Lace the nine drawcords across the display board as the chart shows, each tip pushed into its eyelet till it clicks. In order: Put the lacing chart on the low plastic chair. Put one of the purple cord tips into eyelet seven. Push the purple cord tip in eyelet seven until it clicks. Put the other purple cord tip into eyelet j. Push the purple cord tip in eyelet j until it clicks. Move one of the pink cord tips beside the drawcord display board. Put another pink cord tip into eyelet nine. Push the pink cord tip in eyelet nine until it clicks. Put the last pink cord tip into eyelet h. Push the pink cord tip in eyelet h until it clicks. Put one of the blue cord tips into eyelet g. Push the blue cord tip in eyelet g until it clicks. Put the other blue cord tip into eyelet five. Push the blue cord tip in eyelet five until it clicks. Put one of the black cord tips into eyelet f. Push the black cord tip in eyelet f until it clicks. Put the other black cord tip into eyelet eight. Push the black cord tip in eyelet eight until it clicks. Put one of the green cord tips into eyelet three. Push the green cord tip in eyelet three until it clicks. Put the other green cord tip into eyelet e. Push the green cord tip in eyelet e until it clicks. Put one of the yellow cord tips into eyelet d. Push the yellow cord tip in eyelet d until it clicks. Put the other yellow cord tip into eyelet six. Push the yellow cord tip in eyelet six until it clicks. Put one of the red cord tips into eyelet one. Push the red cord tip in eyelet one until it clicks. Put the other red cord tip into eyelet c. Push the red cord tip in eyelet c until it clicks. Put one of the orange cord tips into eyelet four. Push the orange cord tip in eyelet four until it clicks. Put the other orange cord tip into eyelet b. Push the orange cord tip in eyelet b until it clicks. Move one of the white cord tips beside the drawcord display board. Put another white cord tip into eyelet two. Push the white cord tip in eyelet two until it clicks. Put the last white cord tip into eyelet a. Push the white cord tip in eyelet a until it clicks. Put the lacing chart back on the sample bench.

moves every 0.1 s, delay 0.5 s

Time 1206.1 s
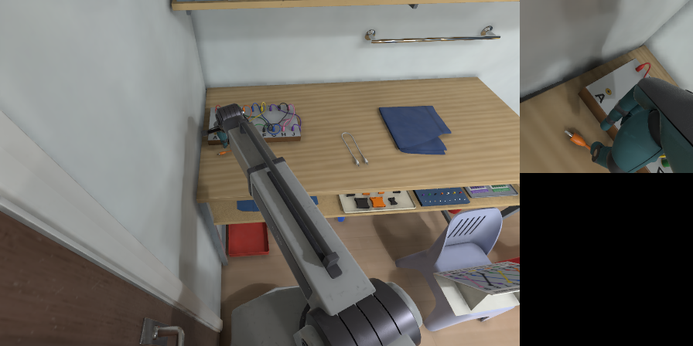C553 R463679423503600494463507593004t515531622i516564622m506536587r491531578l481532570e486625379 E495553

R500510500
hold
hold
hold
hold
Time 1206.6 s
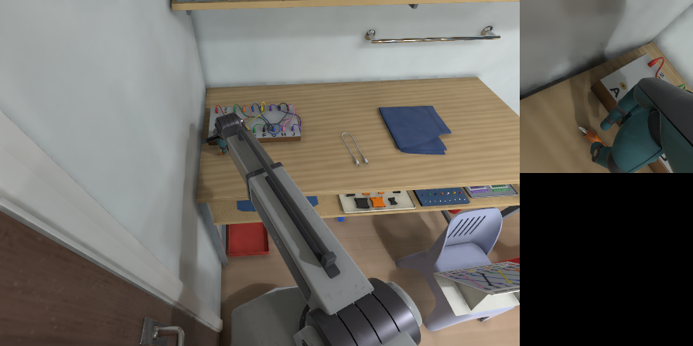C553 R461689421503600493461507592004t515531622i516564622m506536587r491531578l481532570e485634378 E495553

R501501501
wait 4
R501502500i499505501
Rt500504500i499502500
Ri500501500
R501501501i500499500
Rt500504500i500501500
hold
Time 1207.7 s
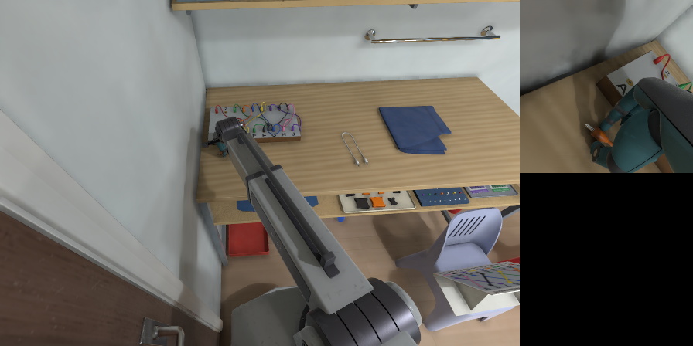C553 R461690421503600494461507592004t515531622i516564622m506536587r491531578l481532570e485635378 E495553

R501501501t500503500i500499500
Rt500503500i500501500
Rt500503500
Rt500503500i500499500
Rt500503500i500501500
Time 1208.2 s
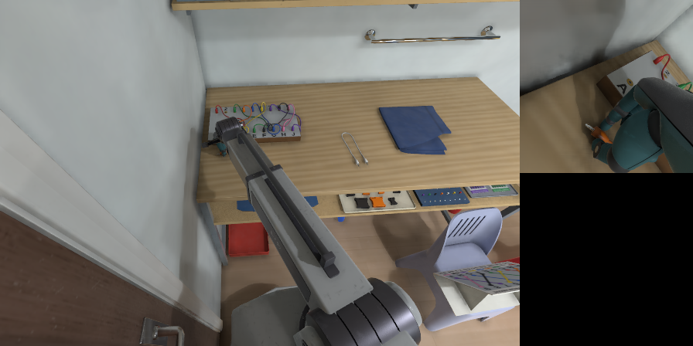C553 R461690421503600494461507592000t515536622i515564622m506536587r491531578l481532570e485635378 E495553

Rt500499500
Rt500503499
R501502501t501507497i501497500m500498496r500499496l501500497
Rl502499496
R501501501m500498496r500499496
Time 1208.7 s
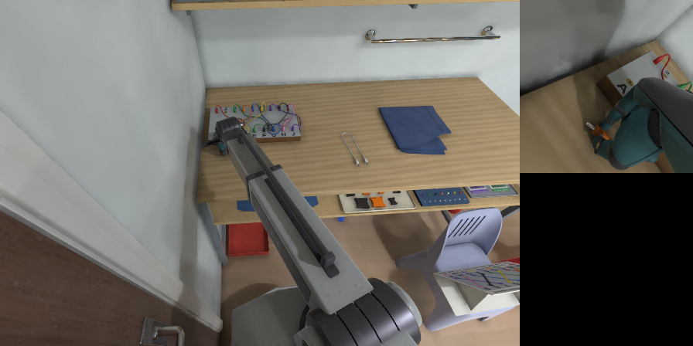C553 R461690421503600494461507592000t515539622i516564622m506536587r491531578l481532570e485635378 E495553

Rt500506498i500496499m500498496r500499496l502500496
Rt500507498i500494499m501498496r500499496l502500496
Rm501498496r500499496
R501501500m501498496r500499496l501499496
hold
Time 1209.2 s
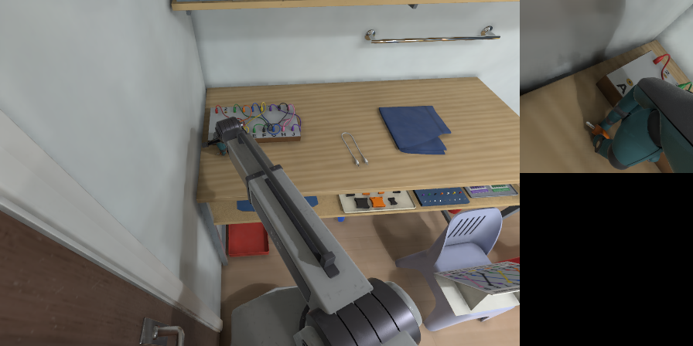C553 R461690422503600494461507592000t516541621i516564623m506535584r492531575l482531567e485635378 E495553

Rt500508498m500499496r500499496l500500498
hold
R501500501m500499496r500500496l500501499
hold
Rm500499496
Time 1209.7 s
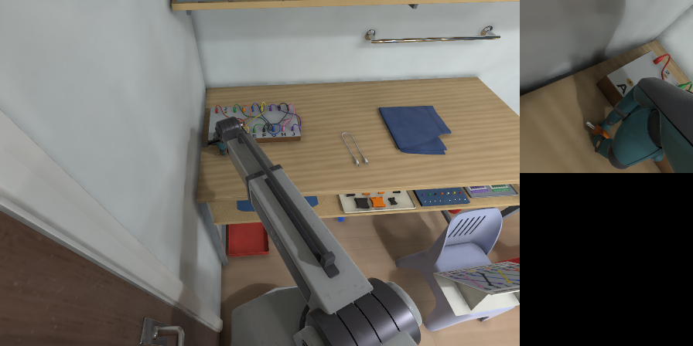C553 R461690421503600494461507592000t516540622i516563622m507534582r492529570l483530561e485635378 E495553

hold
Rm500499496r500500497
Rm500499496
hold
Rm501499496
hold
R501500500
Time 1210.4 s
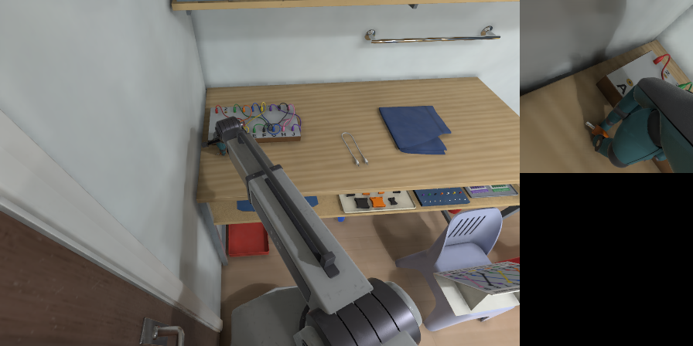C553 R461690421503600494461507592000t515541622i516563622m506534577r492529566l483531558e485635378 E495553

R501499500
R501498501
R501497501
R501496501
R501492500
R501487500
R501479500
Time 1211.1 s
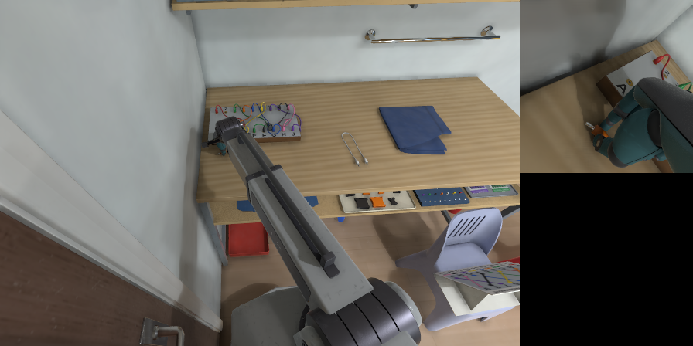C553 R461690421503600494461507592000t515541622i516563622m507533574r492529566l483531558e485634378 E495553

R501471501
R502462500
R503454500500501500500
R503449499
R503448499500501500500
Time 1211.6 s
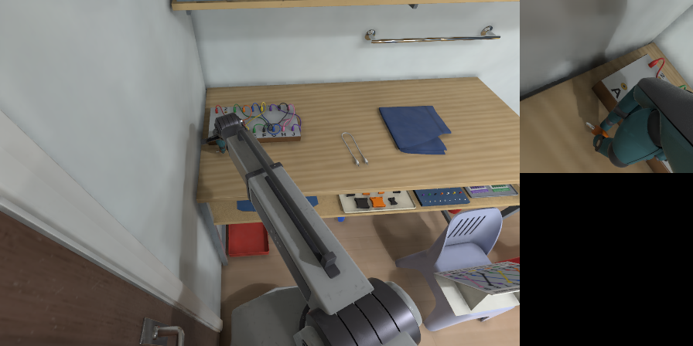C553 R461684421503600494461507592000t515541622i516563622m507533573r492529566l483531558e485629378 E495553

R504448499500502500500
R507449498499502500500
R515461495499505500500
R523478491500510500500
R525506490500510500500
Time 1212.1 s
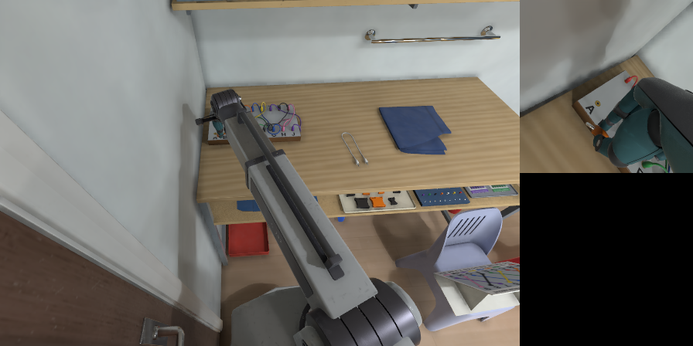C553 R462658421503600494463507593000t515541622i516563622m507533573r492529566l483531558e485608377 E495553

R523533493500508500500
R519547496500506500500
R516551497500504500500
R513551497500503500500
R511551497500502500500
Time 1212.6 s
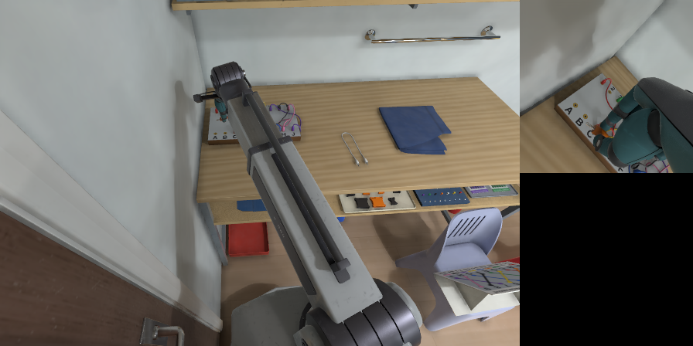C553 R471643417502600494475507596000t515541622i516563622m507533573r492529566l483531558e491596372 E495553

R507548498500502500500
R503544498
R498536498500501499500
R494528498
R493518498500501500500
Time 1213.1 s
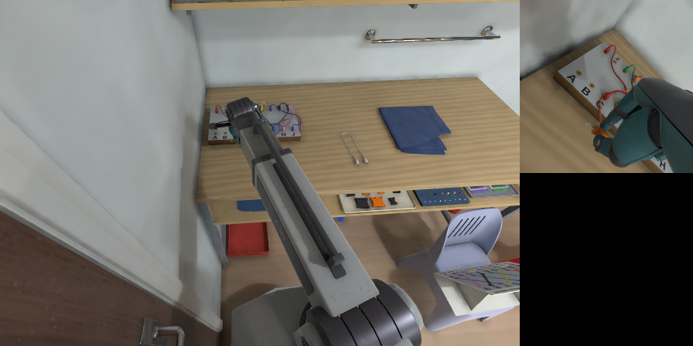C553 R478671415501600493482507598000t515541622i516563622m507533573r492529566l483531558e496618368 E495553

R495510499
R497504500
hold
hold
Rt500507497
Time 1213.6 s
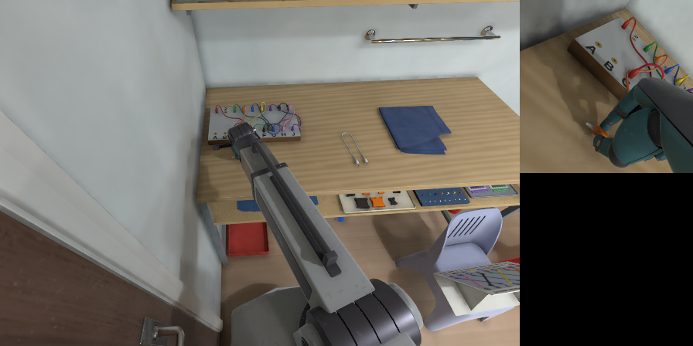C553 R477689413502600493484507599000t515541622i516563622m507533573r492529566l483531558e494633367 E495553

Rt500503499i500498500r500500499
Rt500499500i500501500r500500499l501500500
Rr499500500l500500499
Rt500499500i500501500r499500500l500500501
Rt500499500i500501500r500500499l500500501
Rt500498500i499503500r501500500l500500501
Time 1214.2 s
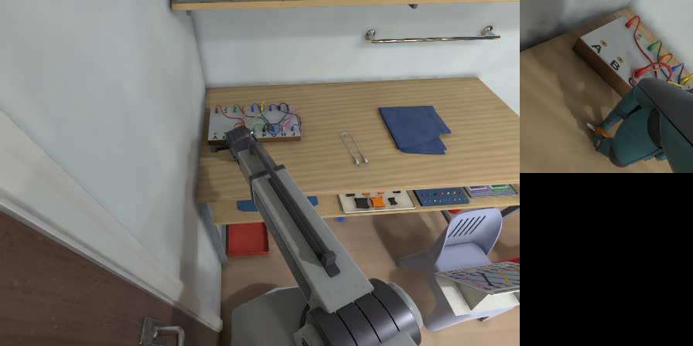C553 R476690413502600494484507599000t515541622i516563622m507533573r492529566l483531558e493634367 E495553

Rt500496500i499504501
hold
Rt500494500i500501500m499502504r499500503l500500506
Ri500499500m499503506l500501505
Ri500498500m499502510r499502509l500501508
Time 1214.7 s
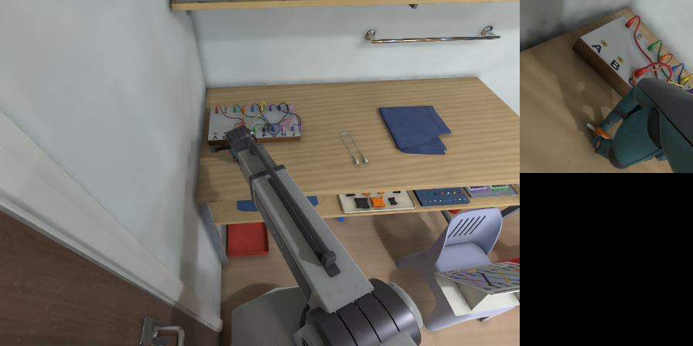C553 R476690413502600493485507599000t515539622i516564623m507533573r492529566l482531558e493634367 E495553

Ri500497500m500501506l500501505
Rm500501504r500502506l500501504
Rt500499500m500501505l500501502
Rr500501503l500501504
hold
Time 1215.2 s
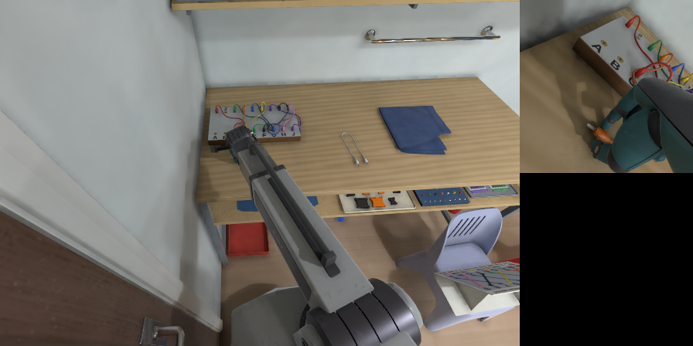C553 R476690413502600493484507599003t515532622i515567623m507535577r492529569l482531562e493634367 E495553

hold
R501495500
R501489500500500501500
R503485501499500504500
R506483502499500507500
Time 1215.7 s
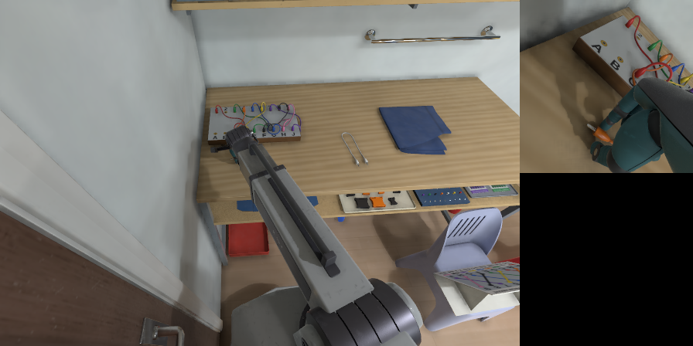C553 R476690413502600493485507599004t515531622i515564623m506536586r492531577l482533569e493634367 E495553

R509486502499500511500
R511490502498501514500
R512495503498501516500
R512498503498501517500
R513500503498501517500
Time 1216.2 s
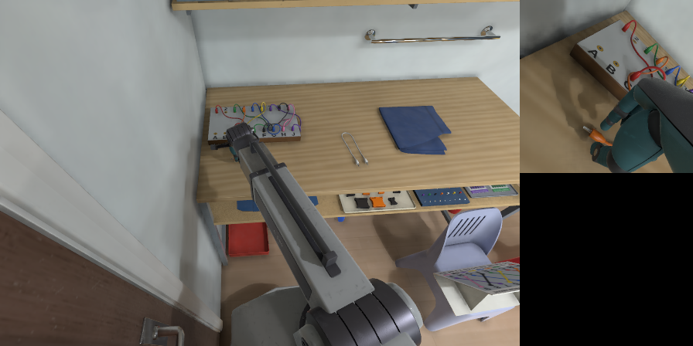C553 R476685413498600493484507599004t515531622i515564623m506536586r492532578l482533570e496629367 E495553

R513501502498501517500
R512502502498501517500
R512503503498501517500
R512504503498501517500
R511504502498501516500
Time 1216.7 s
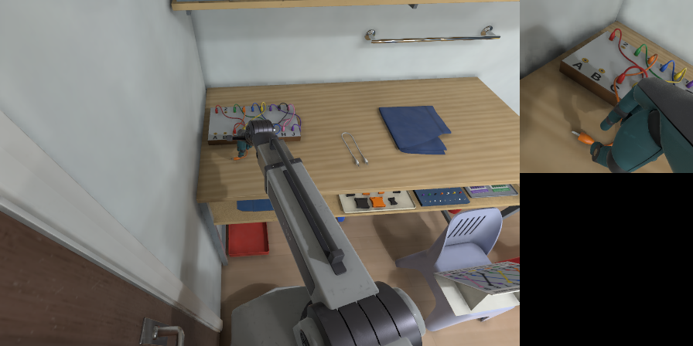C553 R481681414470595490484506599004t515531622i515564623m506536586r492532578l482533570e512630368 E495553

R509503502498501513500
R508503502498500511500
R505502501499500508500
R504502501500500505500
hold
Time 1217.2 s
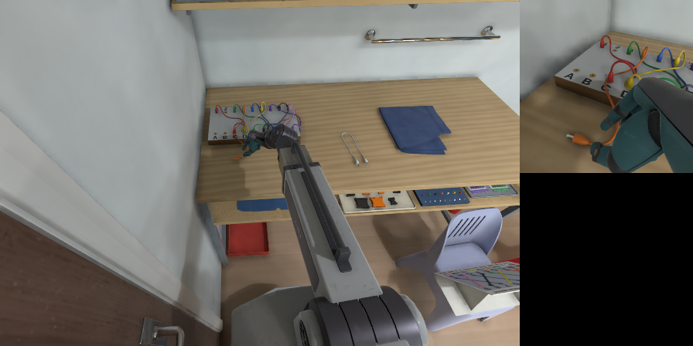C553 R486682415442580487484504599004t515531622i515564623m506536586r492532578l482533570e527639370 E495553

hold
hold
R494502500499500500500
R488505499
R482509499500499500500
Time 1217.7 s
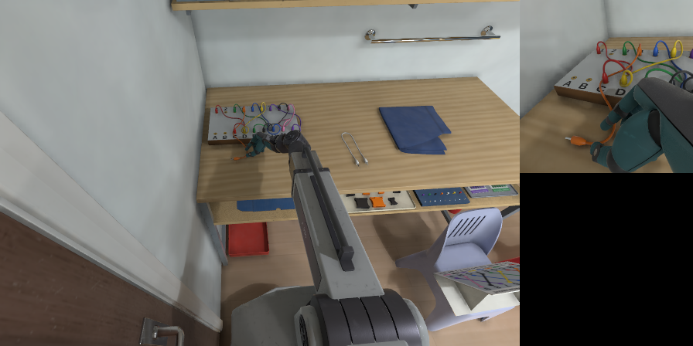C553 R488683415430570486484503599004t515531622i515564623m506536586r492532578l482533570e532644371 E495553

R479512498
R481513498499499501500
R487512499
R493508500
R497505500
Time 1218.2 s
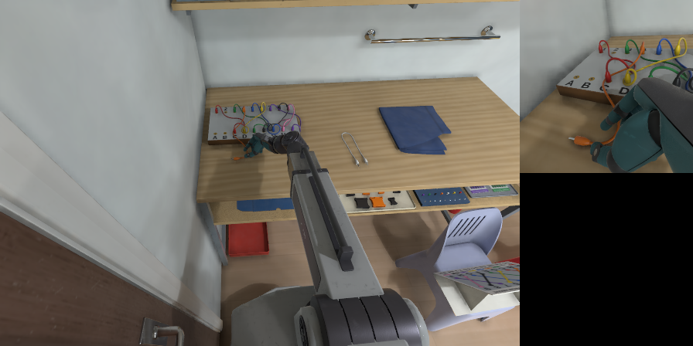C553 R484684415430570486484504599004t515531622i515564623m506536586r492532578l482533570e528645371 E495553

R500503500
hold
hold
hold
hold
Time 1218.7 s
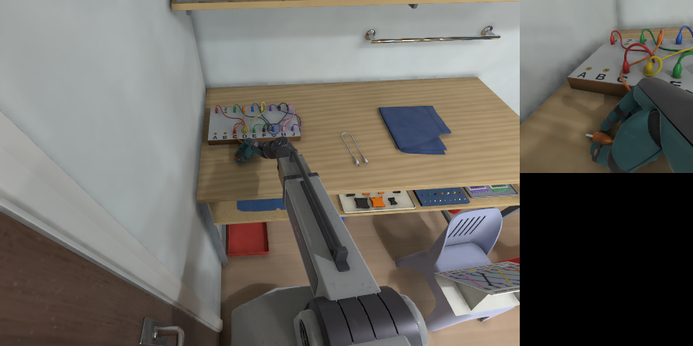C553 R477690414429569484482504598004t515531622i515564623m506536586r492532578l482533570e523650371 E495553

R500501501
hold
R501502500
hold
R500501501
Rt499504500i500497500
Rt499505500i501495499
Rt499506500
Rt499505499i501496499
Rt499505500i500503501
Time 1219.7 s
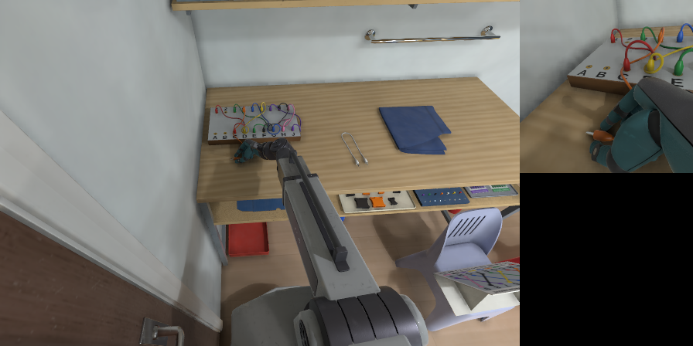C553 R476691414429569484482504598004t516531622i515564622m506536586r492532578l482533570e523650371 E495553

Rt499502499i499507501
Rt499507497i499501500m500499498r500499497l501499499
Rt499509497i500495499m500498496r500499496l501499496
Rl502499496
R501502500m500498496r500499496l502499496
Rm500498496r500499496l501499496
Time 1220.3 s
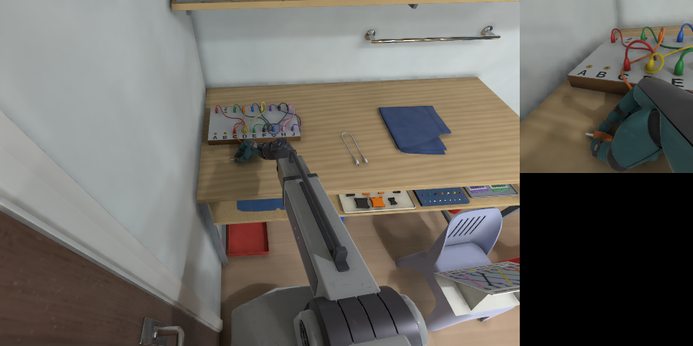C553 R476691414429569484482504598000t517536623i516562622m506536587r492532578l482533570e523650371 E495553

R501501501m500498496r500499496l501499496
Rt500506498i501494499m500498496r500499496l501499496
Ri501494499m501499496r500499496l501500497
R500501500i501494499m501499496r500499496
Rt500507498i501493499m501499496r500499496l500501499
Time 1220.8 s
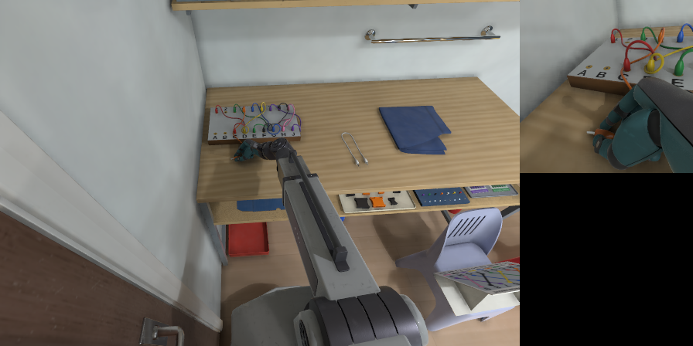C553 R476691414429569484482504598000t516540621i516563622m506535584r492531574l483531566e523650371 E495553

Rm500499496r500500496l500501499
hold
Rm500499496
R500500500
Rm500500496r500500497
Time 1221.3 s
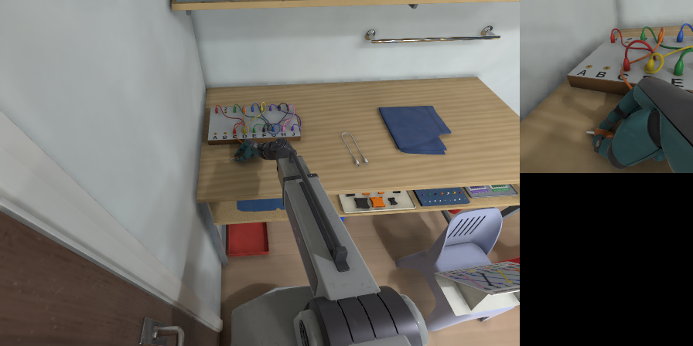C553 R476691414429569484482504598000t517540621i516563622m507533579r492529569l484531560e523650371 E495553

Rt499506498i500495499
R501500501t499505498i500497499m500501500r499500499l500500502
Rm500500503r499500501l500500504
Rm500500504r499500502
Rr500500502l501500504
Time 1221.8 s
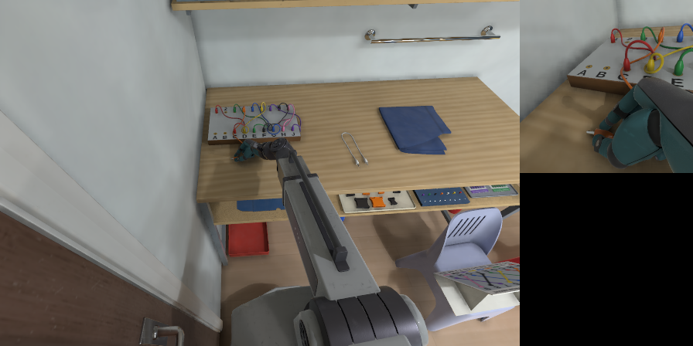C553 R476691414429569484482504598000t516540622i516562622m507533575r492529567l483531559e523650371 E495553

hold
R500497501
R500490501
R500481501501501500500
R498473502501502500500
R495464504501504500500
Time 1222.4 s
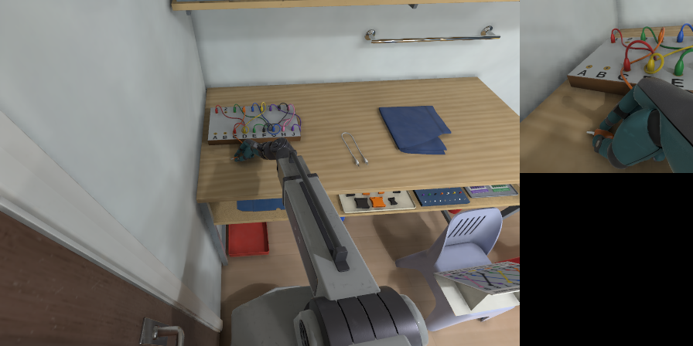C553 R476691414429569484482504598000t516540622i516563622m507533576r492529570l483531562e523650371 E495553

R491456507502506501500
R488452508503508501500
R487450509504510501500
R485451511505512501500t501506498m500500502
R482455513505514501500t501507498i500495499m500500501
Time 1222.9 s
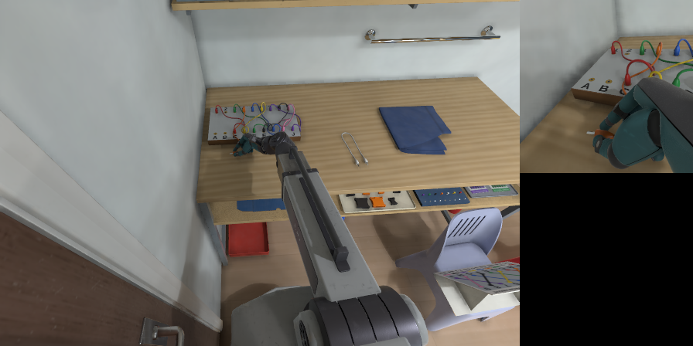C553 R475679415429570488486503599000t516540622i516563622m507533576r492529570l483531562e521640370 E495553

R479471514505516500500t501508498i501494499m500500499r500500497l501500500
R477493515506517500500t501509497i501493499l501500499
R476516516506517500500m500500498r500500496l501500498
R478536515506516499500m500500498
R481546512505513499500r500500497
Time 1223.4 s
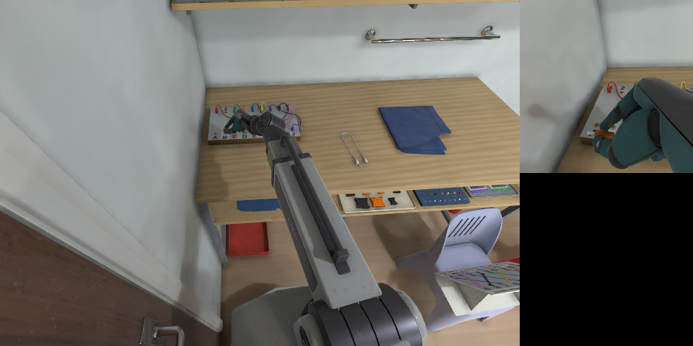C553 R466651422429570510509495599000t516540622i516562622m507533576r492529570l483531562e511620365 E495553

R484547510504511499500
R489543508503509499500
R493536505502506499500m500499499r499500497
R497527503
R500518502t500506497i500496499r499500498l500500501
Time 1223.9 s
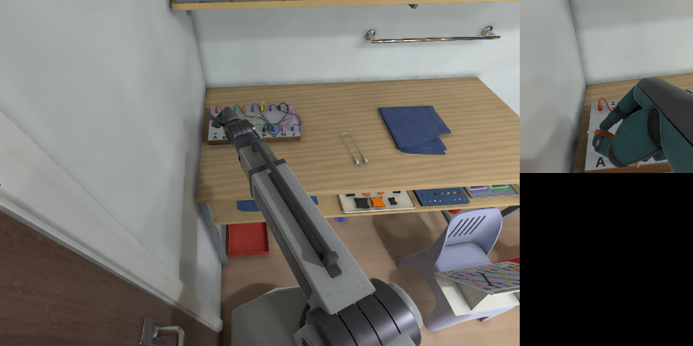C553 R455662430436568535534485593000t516540622i516562622m507533574r492529567l483531560e491631364 E495553

R501511501t500505498i500497499m500500502r500501500l500500502
Rm500501503r500501501l500500503
Rm500501504r500500502l501500504
hold
hold
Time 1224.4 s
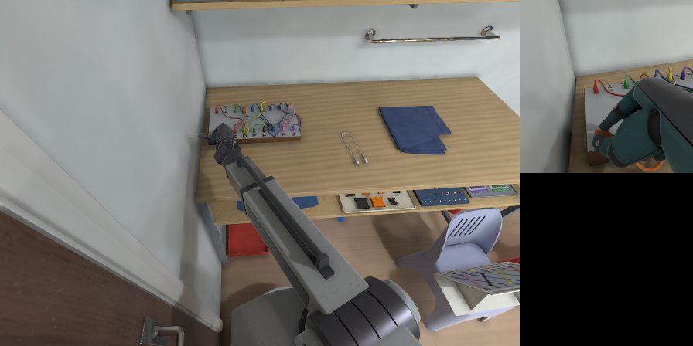C553 R452679432440568543542481589000t516540622i516562622m507533573r492529567l483531559e484647364 E495553

R503504502500501499500
R504508503
R503508503500501500500
R502507502
R502506501
R502505501
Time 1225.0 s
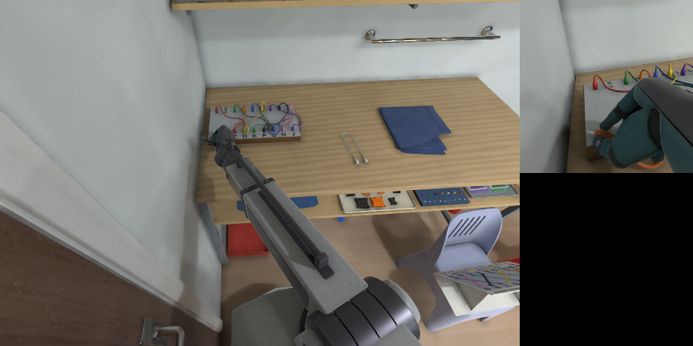C553 R452681432441568543543481588000t516540622i516562622m507534577r492529570l483530562e484648365 E495553

R501505502
Rt498504499m500500502r499500500l500501502
hold
hold
R500501501t499509496i501491498
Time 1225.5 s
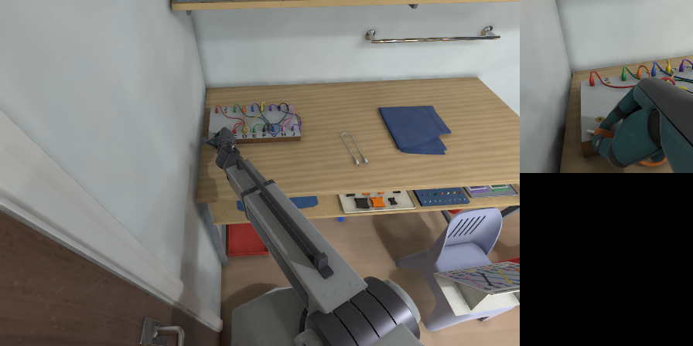C553 R453684433441568544544481588000t517541622i516564622m507534577r492529570l483530562e484651365 E495553

R500500501t500513495i502487497m500500498r500500497l501500498
R501499501m500499496r500499496l501500497
R501496501m500499496l501500496
R501491501t499509496i501491498m500499496r500500496l501500497
R501485501500500499500t499506498i501494499l501500499
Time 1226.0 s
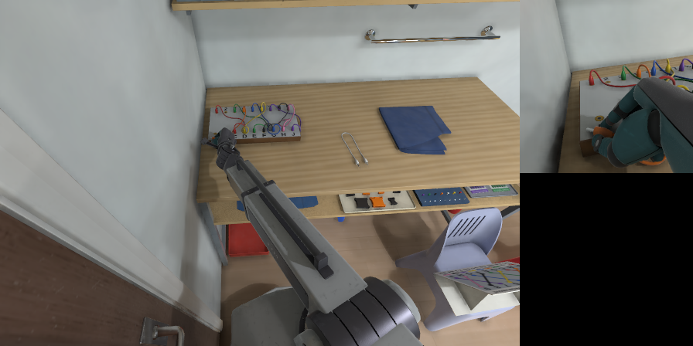C553 R452683432442568545545481587000t517540622i516564622m507534578r491529571l482531563e483650364 E495553

R501477504498498497500m500500499l501500501
R501471507497497496500m500500502r500501500l501500503
R502469511496495493500t501508497
R502469514494494490500t501508497i500495499r500500501
R502471516494493488500
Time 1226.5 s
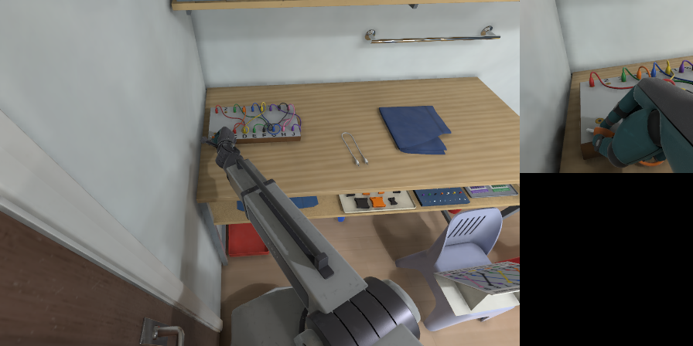C553 R453681433442569544544481588000t515540622i516563622m507533573r492529567l483531559e484648365 E495553

R502474516494492488500m500500502
R502477516495491488500
R502479516495491487500
R503480515495492487500
R505481514496492487500
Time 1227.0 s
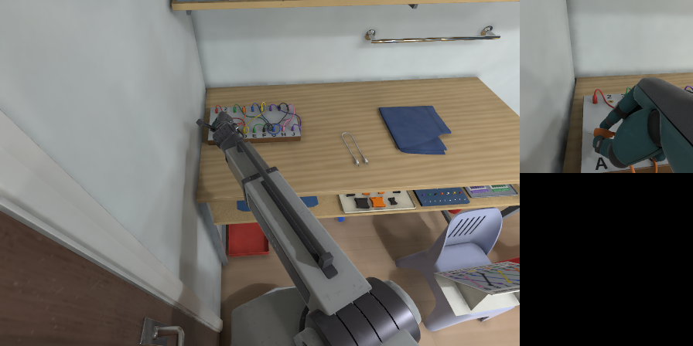C553 R453667438448579533534483593000t515540622i516563622m507533575r492530568l483531561e484629374 E495553

R507484513497492486500
R507487513497492486500
R508490512498491486500
R510492510498491486500
R511494509498492486500
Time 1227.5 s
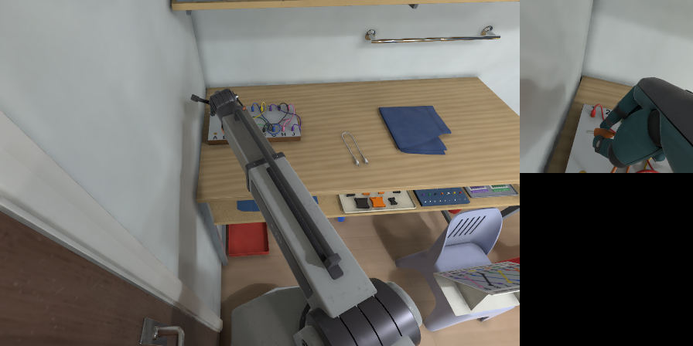C553 R455655446465592518515487598000t515540622i516563622m507533575r492529569l483531561e482613388 E495553

R513496508499491486500
R515500507500491486500
R516502506500491486500
R517504505501491485500
R517505504502491486500
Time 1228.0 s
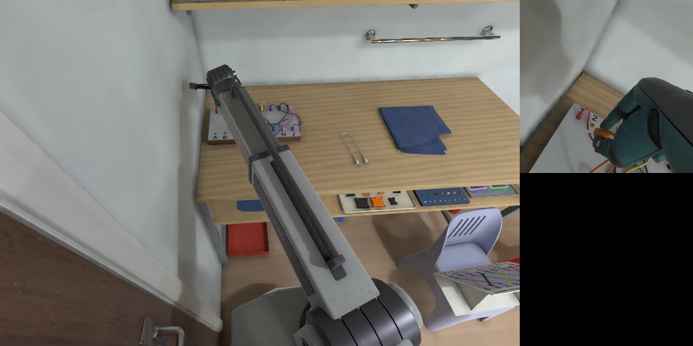C553 R460649451489599509495490599000t515540622i516563622m507533575r492529569l483531561e480604397 E495553

R515507502502490486500
R513508500502490485500
R509508498503490485500
R505509496504490486500
R500511493505490486500
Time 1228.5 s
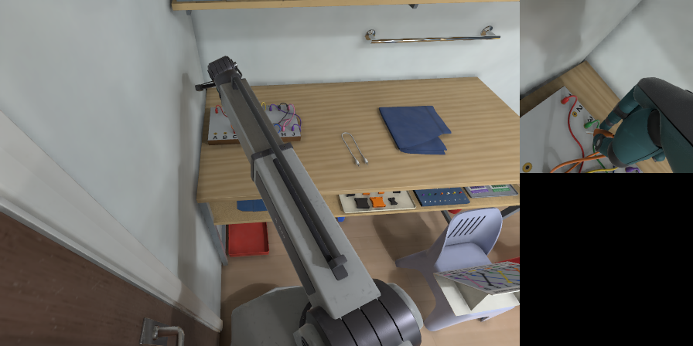C553 R469650455515598510476494597000t516542622i516562622m507533575r492529569l483531561e482604401 E495553

R495513490505490486500
R486515485505490487500
R478520481506490487500
R477527481506490488500
R480532484505492491500
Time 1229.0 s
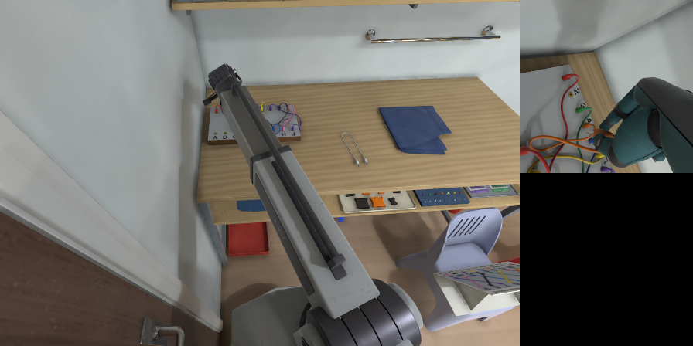C553 R474655454538590521456498590000t516542622i516562622m507533575r492529569l483531561e480610396 E495553

R487532490503495495500
R494528496501497498500
R499521499500499499500
R501514500
R501506501
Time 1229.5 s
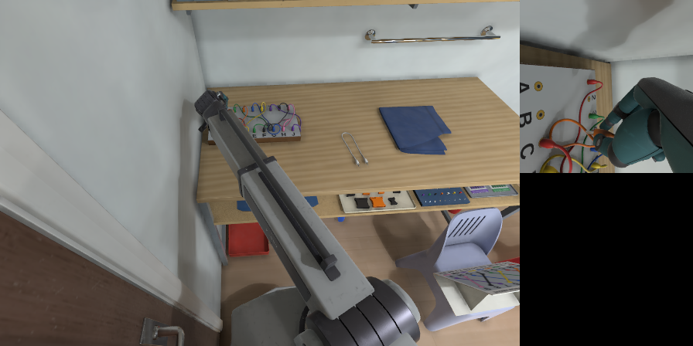C553 R464667445554574540439502579000t516542622i516562622m507533575r492529569l483531561e469625383 E495553

hold
hold
hold
hold
hold
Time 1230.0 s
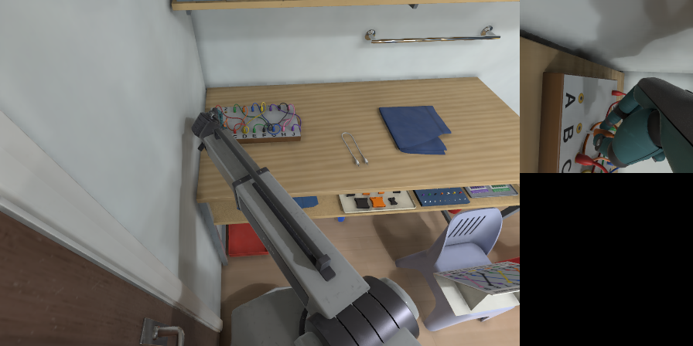C553 R462678444555572542437502578000t516541622i516562622m507533575r492529569l483531561e468634382 E495553

hold
hold
hold
hold
hold
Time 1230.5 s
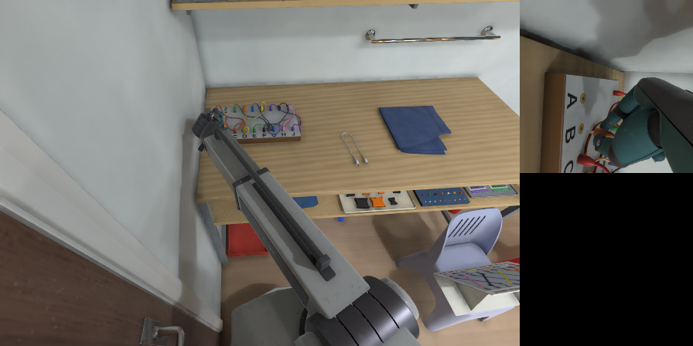C553 R462678444555572542437502578000t516541622i516562622m507533575r492529569l483531561e468634382 E495553

hold
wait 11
R500501499502500503500
R500502498504500505500
R501503499503500503500
R501505501
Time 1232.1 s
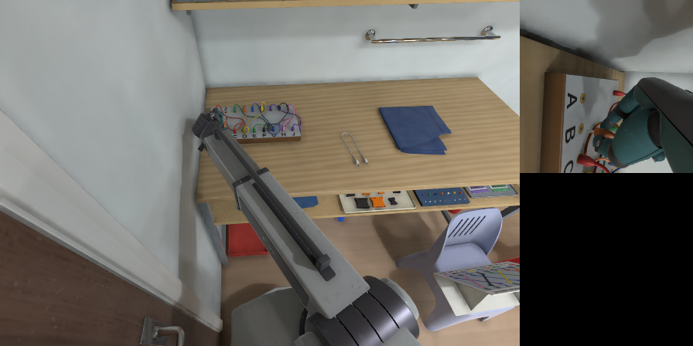C553 R462677444555572542437502578000t516540622i516563622m507533575r492529569l483531561e468634382 E495553

R501504501
R501503501
R501503500
R501502500
R501501501
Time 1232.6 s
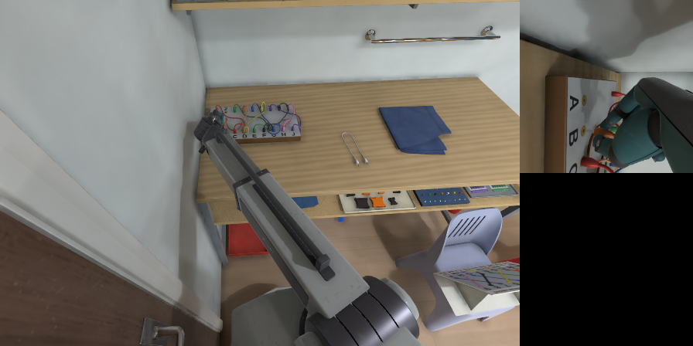C553 R462679443552573545437497578000t516540622i516563622m507533576r492529569l483531561e469637380 E495553

hold
hold
hold
hold
hold
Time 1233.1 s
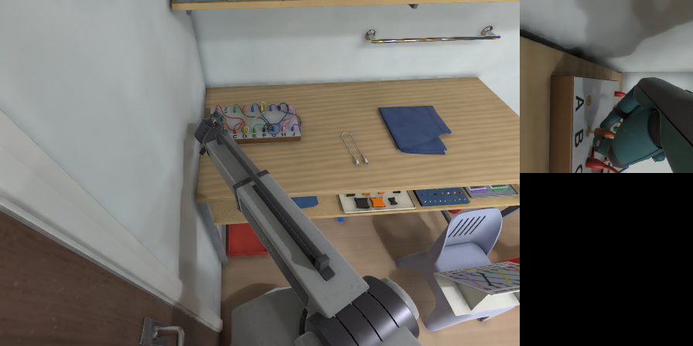C553 R462680443552573545437497578000t516540622i516563622m507533576r492529569l483531561e469638380 E495553

R501501500t502509497i501493499
R502502500t502511496i501491498m500500499r500500497l501500500
R502503500i501490498m500500497r500500496l501500498
R501504500t502513494i502488497m500500496
Rt502515493i502485496m500499496r500500496l501500498
R501503500t503516493i503483496
R502504500t503517492i503480495
